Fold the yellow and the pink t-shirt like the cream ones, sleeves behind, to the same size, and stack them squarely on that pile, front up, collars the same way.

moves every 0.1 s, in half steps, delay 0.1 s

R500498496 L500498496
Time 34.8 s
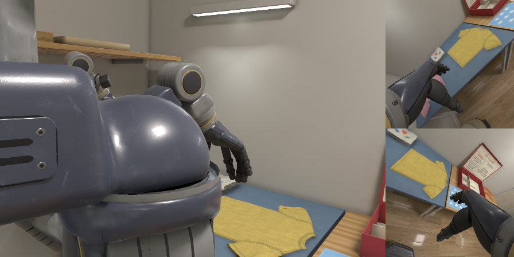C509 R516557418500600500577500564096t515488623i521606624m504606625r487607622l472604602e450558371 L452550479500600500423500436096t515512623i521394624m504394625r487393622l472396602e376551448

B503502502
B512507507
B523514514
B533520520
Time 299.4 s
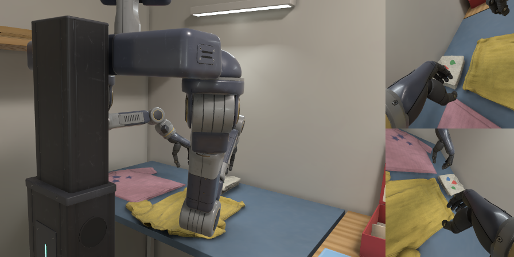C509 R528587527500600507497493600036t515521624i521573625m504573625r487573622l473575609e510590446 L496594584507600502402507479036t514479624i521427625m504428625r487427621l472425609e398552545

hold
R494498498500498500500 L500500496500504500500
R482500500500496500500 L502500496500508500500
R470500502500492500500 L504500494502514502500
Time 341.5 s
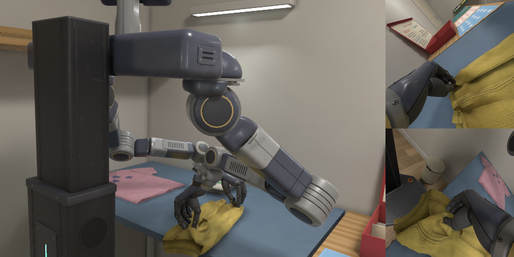C509 R503616488510599498410510543020t515529625i521563625m504564625r487563621l473564609e569568419 L546618540521598493414522546000t516459624i522444626m503446625r487446621l472443610e440565543

R496498500508502516500t500498500i500503500m500503500r500504500l500504500 L496498500510500518500t500506500i499496499m501495500r500496500l501497500
R498498500506502518500 L496498500510500518500t500509500i499491500m500491500r500491500l500491500
R498498500506502518500t500498500i500503500m500503500r500503500l500503500 L498496500510500518500t500503500i500496501m500497501r500495500l500496500
R496498500508502516500 L498496500510500518500t500506500i500495500m500495500r500493500l500494500
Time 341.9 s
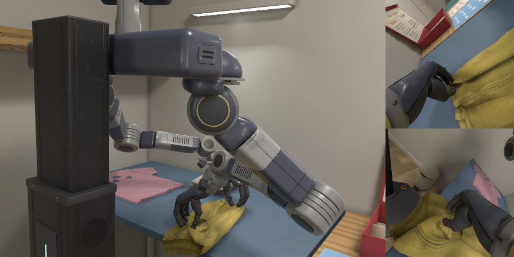C509 R502616488497600503411496545025t515527624i521567625m504567625r488568621l472569609e568569411 L545618541507600501412506547017t515469624i521437625m504437625r487438622l472435610e445559547

R496498500508502516500 L496496500510500518500i500497500m500497500l500496500
R498498500508502516500 L496496500510500518500m500497500
R496496502506502516500 L496496500508500518500
R494498504 L494498502506500510500
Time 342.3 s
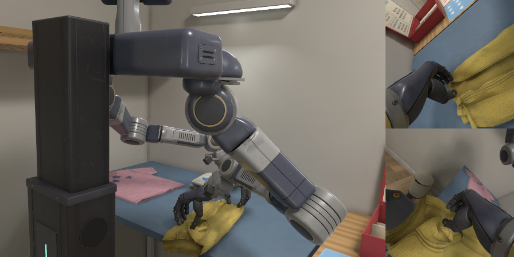C509 R501615489485598509413482546028t515526624i521568625m504568625r488569621l472571609e565570405 L544617541493599508412490546025t515473624i521433625m504433625r487432622l472430610e451553548

R490500504502500502500 L490500504
R486500506 L486498506
R486498508 L484498506
R488498508 L486500504
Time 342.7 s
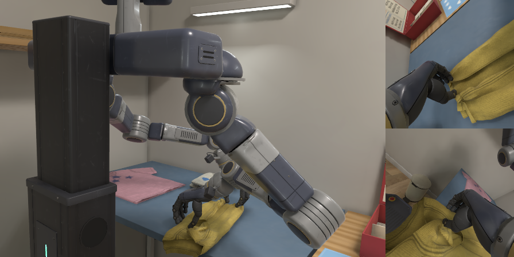C509 R499615490482598510413479546028t515526624i521568625m504568625r488569621l472571609e564572407 L542617543490599510412487546026t515474624i521433625m504433625r487432622l472430610e449553549

R490500508 L488500504
R490500508 L488498504e494494506
R488500506 L488498504
R488500506 L488498506
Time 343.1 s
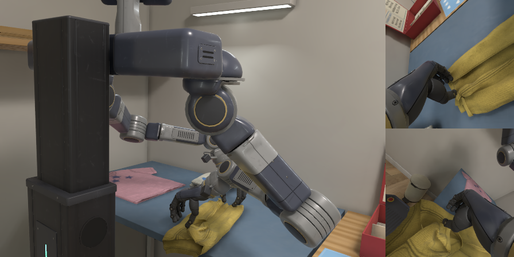C509 R496615492482598510413479546028t515526624i521568625m504568625r488569621l472571609e564573409 L540617544490599510412487546026t515474624i521433625m504433625r487432622l472430610e447552550

R490498506500500500500 L488498504
R492498504 L492498502
hold
hold
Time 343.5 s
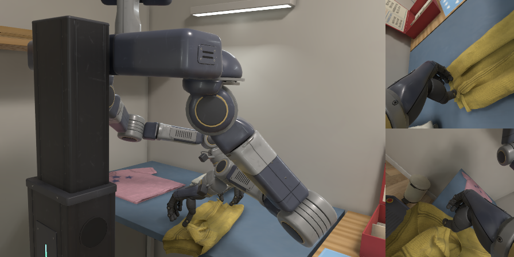C509 R495615494482598510413479546028t515526624i521568625m504568625r488569621l472571609e563574411 L538617545490599510412487546026t515474624i521433625m504433625r487432622l472430610e445553550

hold
hold
hold
R500500498
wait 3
R498502498 L498502498
R498508498 L498506498
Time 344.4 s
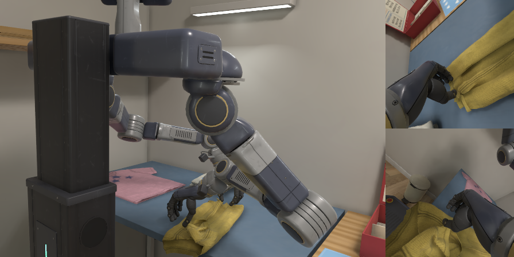C509 R495615493482598510413479546028t515526624i521568625m504568625r488569621l472571609e563574411 L538617545490599510412487546026t515474624i521433625m504433625r487432622l472430610e445553550

R498512498 L498510500
R498514500 L498510500
R498512500 L498508498
R498502498 L498506498
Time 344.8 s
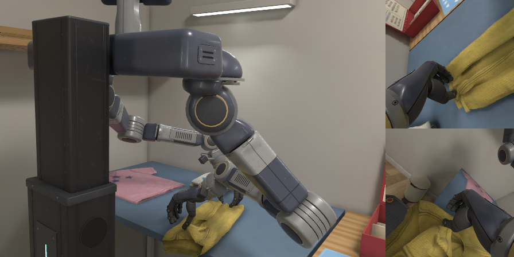C509 R495618493482598510413479546028t515526624i521568625m504568625r488569621l472571609e563574410 L538619545490599509412487546025t515474624i521433625m504433625r487432622l472430610e445554550

hold
Li501498500
R500502500 Li501498500
Li501498501
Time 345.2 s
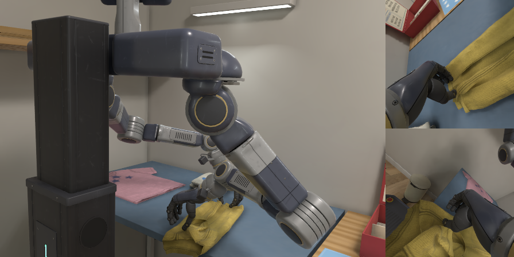C509 R495618493482598510413479546028t515526624i521568625m504568625r488569621l472571609e563574410 L538620545490599509412487546025t515474624i521434625m504433625r487432622l472430610e445554549

R494502500 L494504500500502502500i500498501
R490502504 L492502504
R486500510 L486502508i500497501
R482498514500502500500 L480504512i500498501
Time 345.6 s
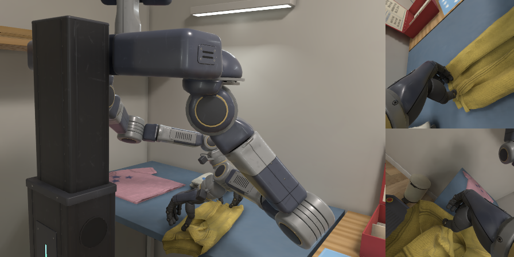C509 R494619494482598510414479546028t515525624i521568625m504568625r488569621l472571609e562575412 L537619546490599509413487547026t515474624i521433625m504433625r487432622l472430610e444554550

R478498518 L476504516500502500500
R472500522500502500500 L472502518m500499500
R470502522500502500500 L472502520500502502500
R470502522 L472502520
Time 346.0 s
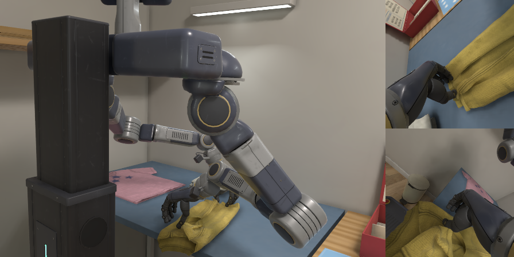C509 R488619499482598510414479547028t515525624i521568625m504568625r488569621l472571609e559578418 L533619549491599509413488548027t515474624i521431626m504432625r487432622l472430610e440555550

R468502524500502500500 L472502520502502502500i500501500
R468498524500504500500 L470500520502504502500m500501500
R470496522t501500500 L470500520
R472496522502502500500 L472500520500502500500
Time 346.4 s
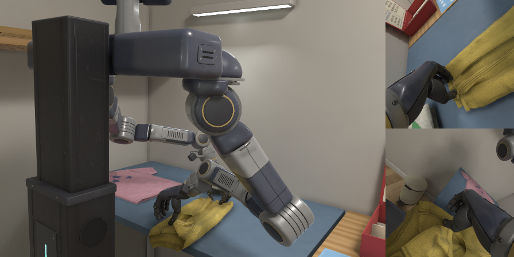C509 R481619505482598510415480549028t515525624i521568625m504568625r488569621l472571609e555581425 L526619554490599510414487550026t515474624i521432626m504432625r487432622l472430610e435555550

R470496522502502500500 L472500520500502500500i500501499
R468500522502504500500 L474500518500502500500
R468502524 L474500518
R470502524500502500500 L474500518500502502500
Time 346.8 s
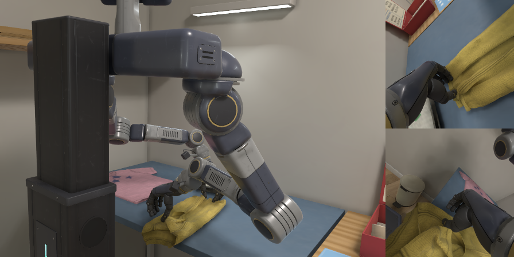C509 R475618509482598511416479550028t515525624i521568625m504568625r488569621l472571609e551582432 L521619558491599509415487551026t515474624i521433625m504433625r487432622l472430610e431556550

R470502522500502500500 L474502520
R470502522t499500500 L474504520502502500500
R470502522502502500500 L472504518502504500500
R470504522502504500500 L472504518
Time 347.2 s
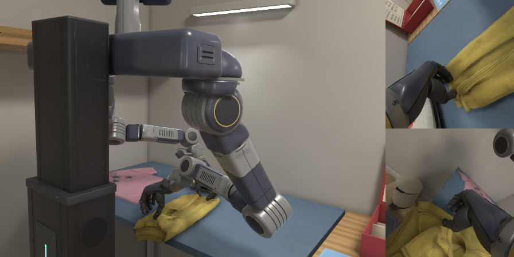C509 R467619515483598511417480551028t515525624i521568625m504568625r488569621l472571609e548582439 L515620563491599510416487553026t515474624i521433625m504433625r487432622l472430610e427556550

R474500522 L476502518
R476498518500502500500 L478500514500502502500i500499501
R482498514 L482500512
R486498510 L488500508500502500500
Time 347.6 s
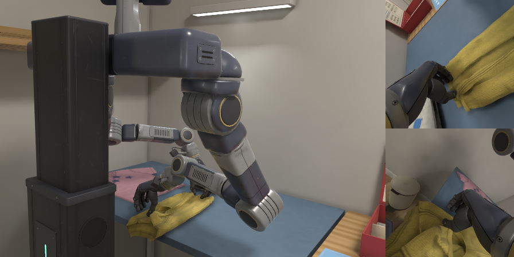C509 R462619519483598511417480553028t515525624i521568625m504568625r488569621l472571609e545582446 L510619566491599510417487554026t515474624i521433625m504433625r487432622l472430610e424556550

R492498506 L492502504
Rt501500500
R498500498
hold
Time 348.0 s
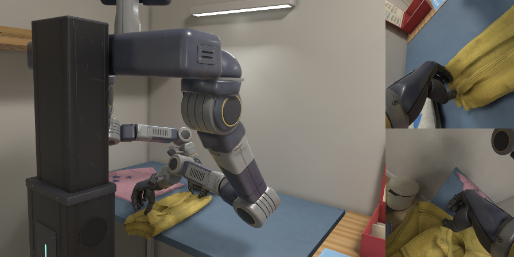C509 R461619521483598511418480553028t515525624i521568625m504568625r488569621l472571609e545581447 L509619567491599510417487554026t515474624i521432626m504433625r487432622l472430610e424557550

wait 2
R500488498t500495500i500504500m500504500r500504500l500504500 L498488500t500505501i500494500m500494501r500495500l500495500
R500476498t500494500 L498476500m500493501
R500464498t500496500 L500470498500496500500t500504500m500495500
R502456496500502500500t500499500 L502470496500490500500i500499500
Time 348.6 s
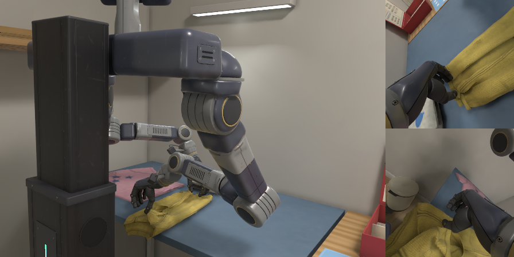C509 R461614521483598511418480553037t515520624i521572625m504572625r488573622l472575609e545581448 L509615567491599509416487553036t515478625i521427626m504427626r487428622l472426610e423555550

R502456496500508500500 L502474496500482498500m500501500
R506462496498514500500t500501500 L502480498500474496500i500501500m500501500
R516468492496522500500 L502484498498470496500e478502496
R528470486496528500500 L502486496498468496500e478500496
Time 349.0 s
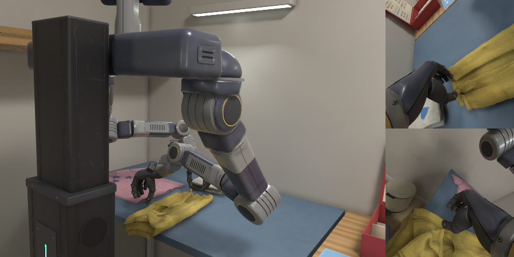C509 R462606521484598512422480559036t515521624i521572625m504572625r488573622l472575609e545581447 L509611567491599508409489540036t515478624i521427626m504427626r487427622l472426610e419555550

R542472480496532500500 L502488496500466496500e478504494
R554476478494532498500 L504488494498466494500e480506492
R560480474494530498500 L504490496498466494500
R564482474494530498500e498514450 L502492498498466496500
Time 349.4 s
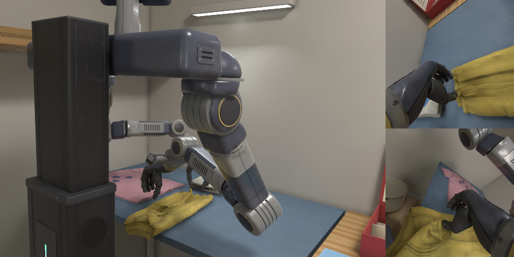C509 R472601517487598511439483577036t515521624i521572625m504572625r488573622l472575609e544585437 L510609567494600504401493515036t515478624i521428626m504427626r487427622l472425610e414556548

R568484472494532498500e496514450 L502492496498466496500
R568486472494532498500 L504492496500466496500
R564488474494530498500 L504494496500468496500
R558490476494530498500 L502496496498466496500
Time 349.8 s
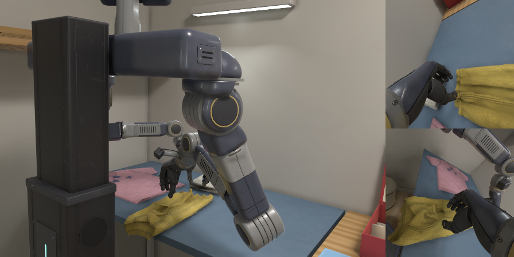C509 R487597511490599510459487590036t515521624i521572625m504572625r488573622l472575609e542588425 L511607566496600502401496489036t515478624i521428626m504427626r487427622l472425610e411559546

R552492480496530500500 L500498498498466496500
R548494482496532500500 L500498498498466496500
R544494482498532502500 L500500498500466496500
R542494484498530502500 L500500498502466498500e504514490
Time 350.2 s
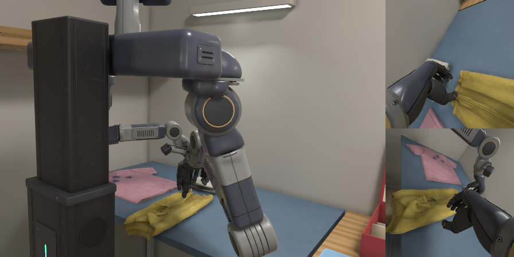C509 R499595507492599509483489598036t515521624i521572625m504572625r488573622l472575609e535591417 L511607566499600500407499463036t515478624i521428626m504427626r487427622l472425610e410563543

R544496484498530502500 L500500498502466498500
R542496484498532502500 L502502498500466498500
R540496484498532502500 L502504500500466498500
R538496486498530502500 L500504500502468500500
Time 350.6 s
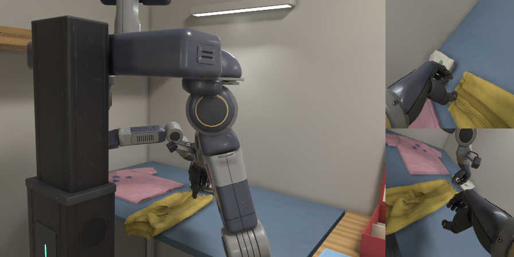C509 R509594504492599510507491599036t515521624i521572625m504572625r488573622l472575609e533591413 L511608567501600500420501440036t515478624i521428626m504427626r487427622l472425610e413567540

R536498488498530500500 L500504498502468500500
R532498488498528500500 L502506498502470498500e518512494
R528498490498524502500 L502506498502474498500
R524498492500520502500 L500506500502478500500
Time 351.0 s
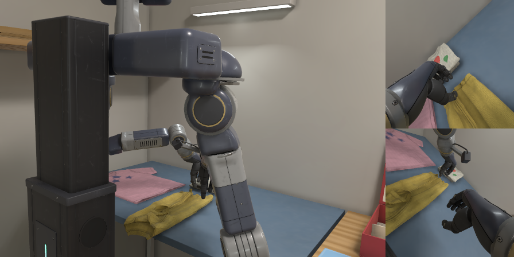C509 R517594502493599510529492595036t515521624i521572625m504572625r488573622l472575609e531591411 L512609567502600502436502423036t515478624i521428626m504427626r487427622l472425610e416571538

R518500492500514500500 L500504500500484500500
R510500494500510500500 L498502500500490500500
L498500498
R500500498 L500500498500498500500
